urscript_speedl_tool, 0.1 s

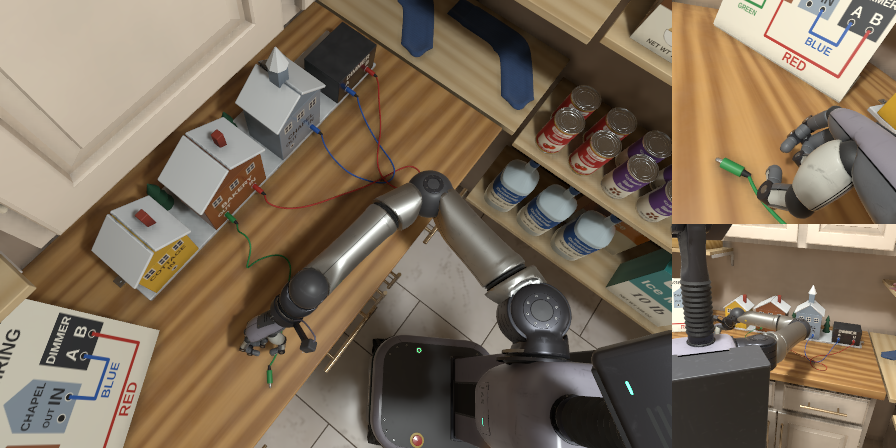R -99 935 40, 6 85 -52, -100 4 -4, 9, tips 15 24 91, 14 55 92, 6 37 62, -8 34 55. Base. Camera 989, 4 95 32, 100 -5 0

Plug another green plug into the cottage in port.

speedl(in_tool([0.000, 0.000, 0.000, 0.00, 0.00, 0.00]), a=5)
rq_move(224)
set_thumb([0.000, 0.000, 0.000])
set_index([0.000, 0.000, 0.000])
set_middle([0.000, 0.000, 0.000])
set_ring([0.000, 0.000, 0.000])
set_base([0.000, 0.000, 0.00])
